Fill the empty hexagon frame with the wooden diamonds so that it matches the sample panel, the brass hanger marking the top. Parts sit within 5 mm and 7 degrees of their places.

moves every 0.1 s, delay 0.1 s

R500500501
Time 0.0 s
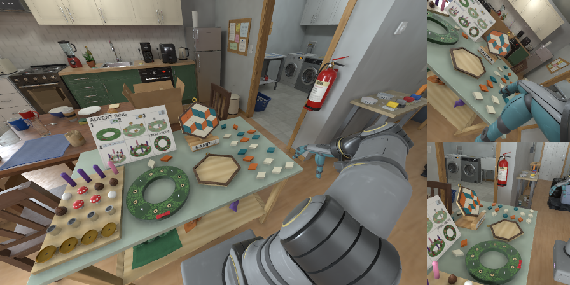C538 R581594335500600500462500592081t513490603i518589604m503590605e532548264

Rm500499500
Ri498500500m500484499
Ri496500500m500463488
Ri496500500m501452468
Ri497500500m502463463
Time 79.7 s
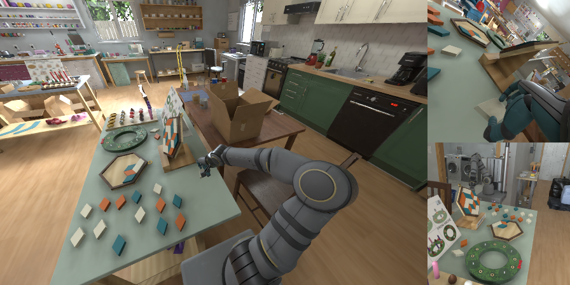C538 R485636362498600500439499579021t513515591i514561592m505538554e551557289

R498499497501500500500 B490522488
R498499496 B487526486
B486531483
B485536480
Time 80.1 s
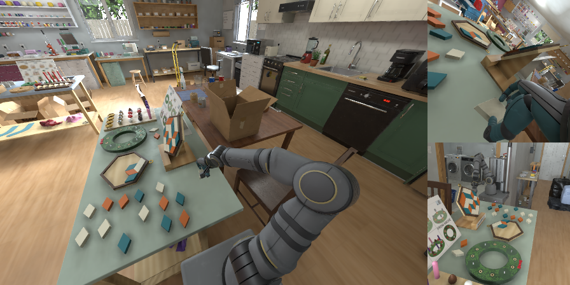C539 R484636360498600500439499579021t513515591i514561592m505538554e550557287

B483541477
B481545475
B480550472
B478554470
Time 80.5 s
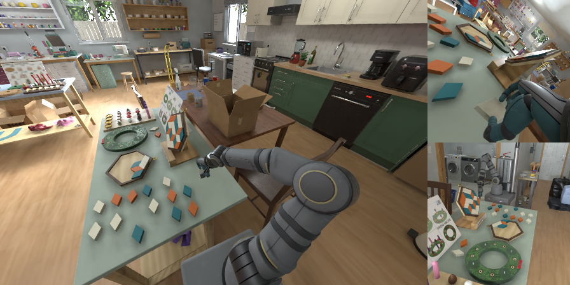C538 R484635362498600501439498579021t513515591i514561592m505538554e552556291

B477558468
B475561466
B473565464
B472568463
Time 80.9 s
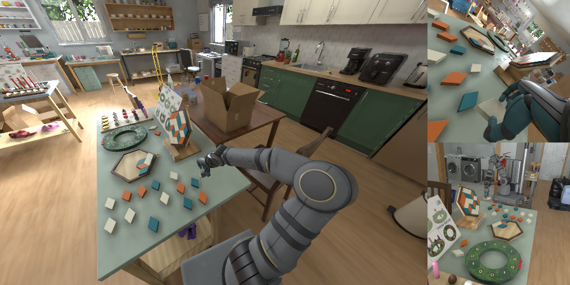C538 R485636363498600501439498579021t513515591i514561592m505538554e551557290

B471570462
B471572461
B470573460
B470574460
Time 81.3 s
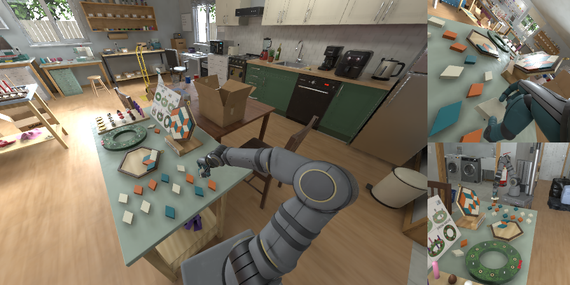C538 R485636363498600501439498579021t513515591i514561592m505538554e553557293

B469575459
B469576459
B469576459
B470575459
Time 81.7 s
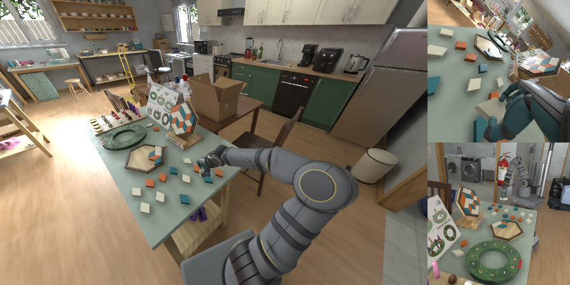C538 R485636363498600501439498579021t513515591i514561592m505538554e553557293

B470574459
B471572460
B471570462
B472568463
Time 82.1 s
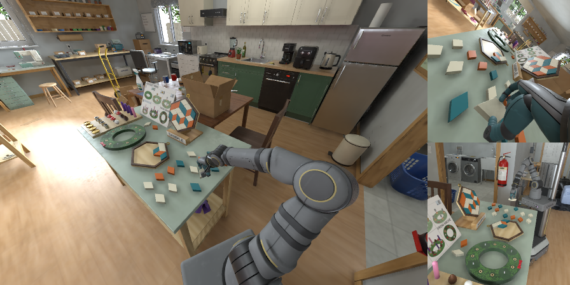C538 R485636363498600501439498579021t513515591i514561592m505538554e551557290

B473566464
B474563465
B476559467
B477555470
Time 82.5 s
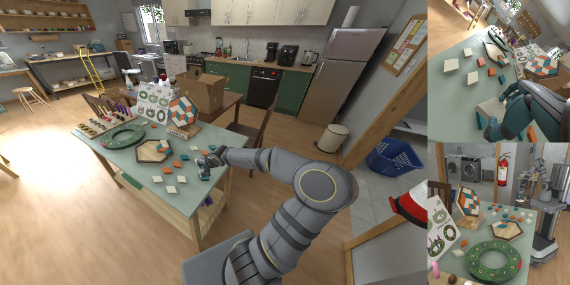C538 R485636363498600501439498579021t513515591i514561592m505538554e553557292

B479552472
B480548474
B482543476
B483538479
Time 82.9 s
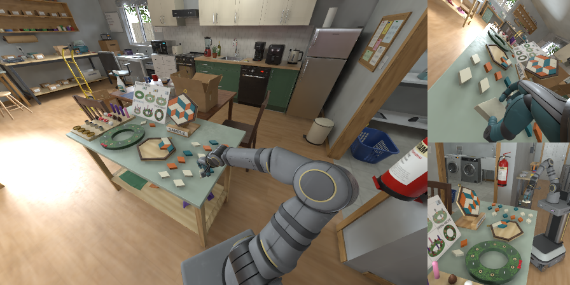C538 R485636363498600501439498579021t513515591i514561592m505538554e553557292

B485533482
B488528485
B491522487
B493517490
